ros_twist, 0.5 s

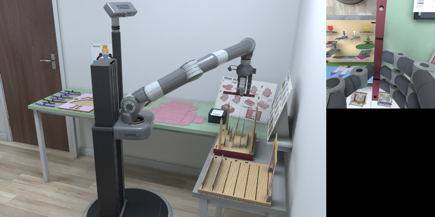R 706 201 304, 0 0 -100, 29 96 0, 8, tips 0 -23 175, 30 9 178, 0 8 177, -30 8 177. Base. Camera 389 -1636 858, -9 93 -35, 100 10 0

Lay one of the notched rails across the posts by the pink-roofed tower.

twist: {linear: {x: 0.062, y: -0.014, z: -0.073}, angular: {x: -0.01, y: 0.01, z: 0.14}}
gripper: {position: 0.000}
thumb: {thumb_x: 0.000, thumb_y: 0.000, thumb_z: 0.000}
index: {index_x: 0.000, index_y: 0.000, index_z: 0.000}
middle: {middle_x: 0.000, middle_y: 0.000, middle_z: 0.000}
ring: {ring_x: 0.000, ring_y: 0.000, ring_z: 0.000}
cmd_vel: {linear: {x: 0.000, y: 0.000}, angular: {z: 0.000}}
